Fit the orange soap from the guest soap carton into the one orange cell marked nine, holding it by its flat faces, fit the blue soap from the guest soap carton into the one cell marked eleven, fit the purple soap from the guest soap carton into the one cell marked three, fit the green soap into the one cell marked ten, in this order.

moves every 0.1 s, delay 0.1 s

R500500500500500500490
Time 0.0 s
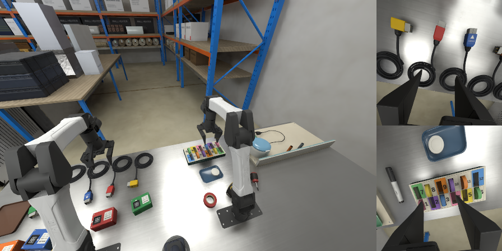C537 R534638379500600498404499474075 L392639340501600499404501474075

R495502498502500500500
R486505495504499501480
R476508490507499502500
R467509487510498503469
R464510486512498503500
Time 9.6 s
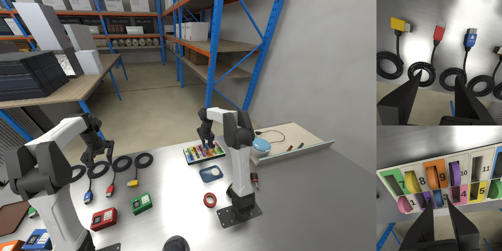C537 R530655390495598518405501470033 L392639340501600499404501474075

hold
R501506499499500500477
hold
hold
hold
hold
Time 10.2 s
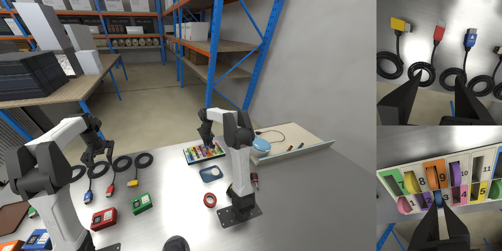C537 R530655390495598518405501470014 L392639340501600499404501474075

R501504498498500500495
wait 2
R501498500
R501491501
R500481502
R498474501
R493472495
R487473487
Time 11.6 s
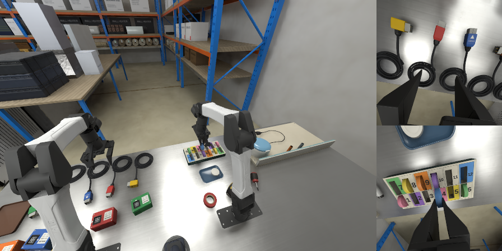C537 R519642379495598517405500469014 L392639340501600499404501474075

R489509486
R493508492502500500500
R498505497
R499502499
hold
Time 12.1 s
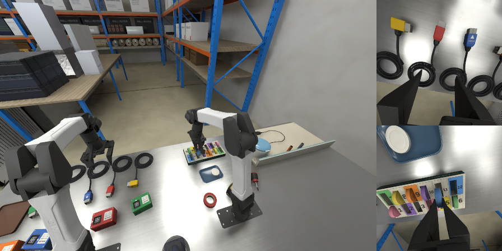C537 R514646372495598517405501470014 L392639340501600499404501474075

hold
hold
R501499500
R501502500
R501505499
R501508499
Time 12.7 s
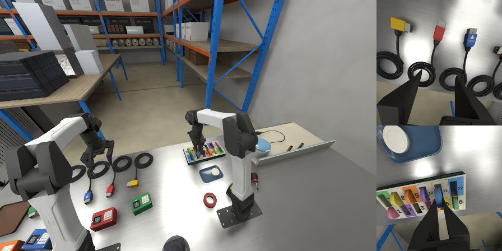C537 R513648372495598517405501470014 L392639340501600499404501474075

R501511499
R501512500
R500512501
R500512499
R502511499
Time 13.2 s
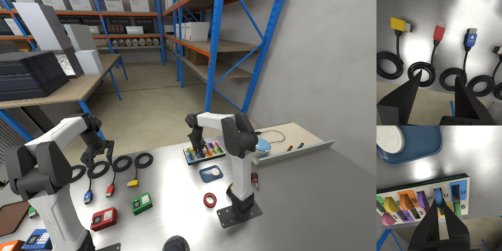C537 R513653372494598518405500469014 L392639340501600499404501474075

R502510499
R501507498
hold
R502506498499501499500
hold
R501506498499500499520
R501505498
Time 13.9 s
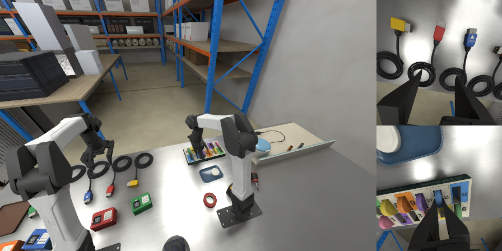C537 R513655373494598519405500470014 L392639340501600499404501474075

hold
R502504498
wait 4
R501499498
R501493498
R502486500
R503480503
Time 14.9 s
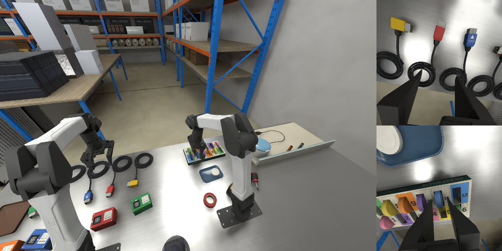C537 R514655372495598518405500470034 L392639340501600499404501474075

R508480506502501500500
R517484509
R522489510502502500500
R522493509
R516495507
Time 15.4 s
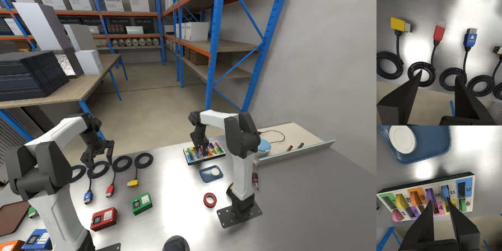C537 R519649373496598517404501471034 L392639340501600499404501474075

R511496504
R506498501
hold
hold
hold
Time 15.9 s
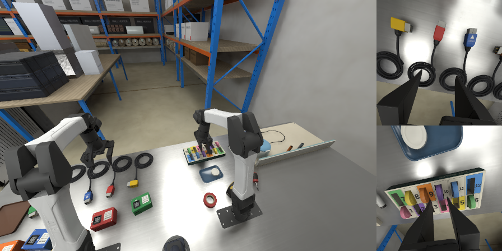C537 R524649376497598518404502472034 L392639340501600499404501474075

hold
R499505498500499501500
R496512496500498501500
R497517496
R498518497
R499515498
R499511498
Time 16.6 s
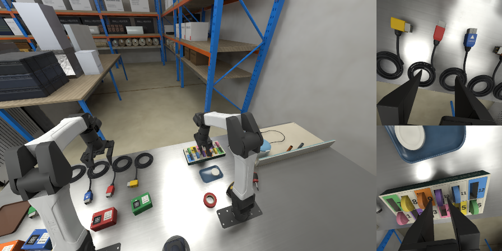C537 R523654375496598519404502471034 L392639340501600499404501474075

hold
hold
hold
R499505497499499500476
hold
hold
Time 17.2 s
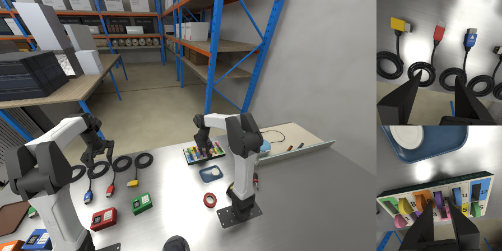C537 R523656375496598520404501471025 L392639340501600499404501474075

hold
hold
R499503498499499500495
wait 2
R498497499
R498490500
R498480500499499500500
R499472502
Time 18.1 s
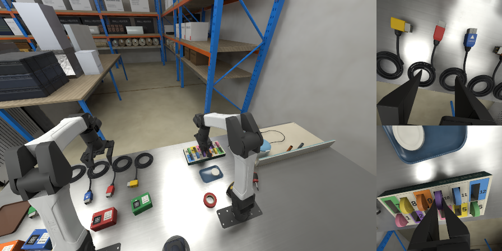C537 R523654375496598519404502471014 L392639340501600499404501474075

R502468510
R506469519
R512480530501500501500
R517495534
R516508529
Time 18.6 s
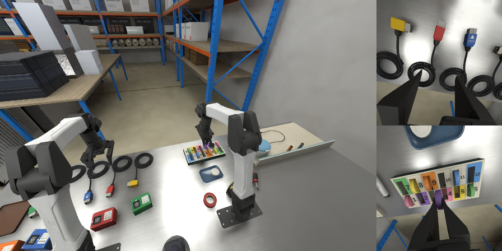C537 R527642383496598520404501471014 L392639340501600499404501474075

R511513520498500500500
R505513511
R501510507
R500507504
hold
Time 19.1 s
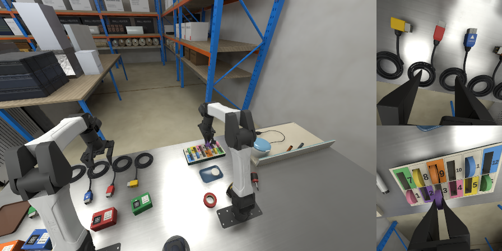C537 R530647390496598518404502471014 L392639340501600499404501474075

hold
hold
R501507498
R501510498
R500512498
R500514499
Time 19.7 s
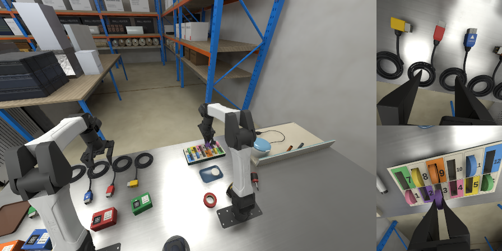C537 R531648390496598519404502471014 L392639340501600499404501474075

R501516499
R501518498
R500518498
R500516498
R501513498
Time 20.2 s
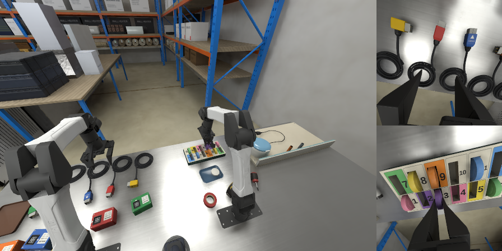C537 R530654390496598519404502471014 L392639340501600499404501474075

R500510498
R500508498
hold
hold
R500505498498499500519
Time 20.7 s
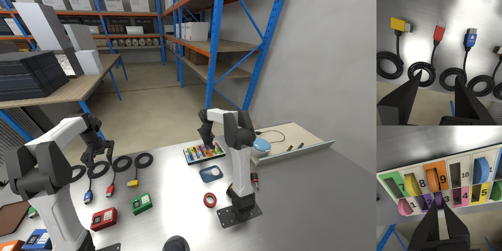C537 R531656390496598519404502471014 L392639340501600499404501474075

R500504498
hold
R500503499499500500500
R500503499
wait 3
R500498499
R500492500
R499484501
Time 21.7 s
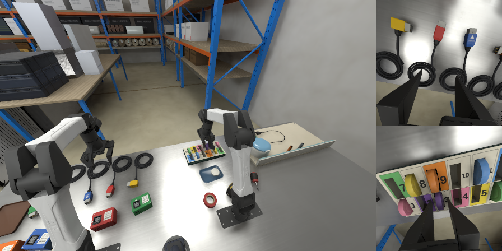C537 R531656389496598519404502471033 L392639340501600499404501474075

R494479502
R482480498
R466485493
R451490487501499501500
R445494485
